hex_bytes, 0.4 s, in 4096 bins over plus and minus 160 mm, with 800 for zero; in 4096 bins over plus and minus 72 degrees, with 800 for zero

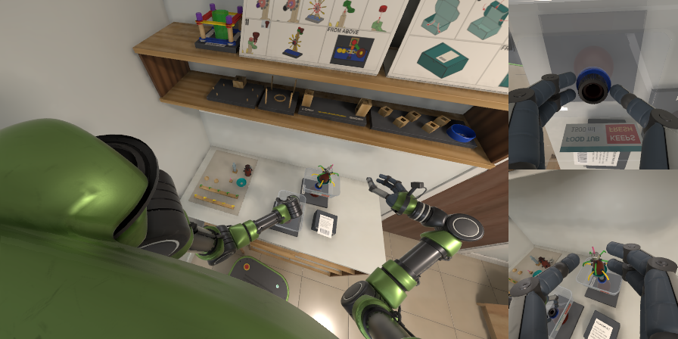R 466 564 324, -19 34 92, 98 12 16, 32, tips 0 -25 145, 12 24 147, -12 24 147. L 192 940 331, -1 100 -1, 41 1 91, 41, tips 0 29 145, 12 -29 146, -12 -29 147. Base. Camera 1060, 0 83 55, 100 0 0

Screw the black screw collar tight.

800800800800800800BD88008008008008008008008008008127F17FE7FC7F4314AD5800800800800800800800800800800800800
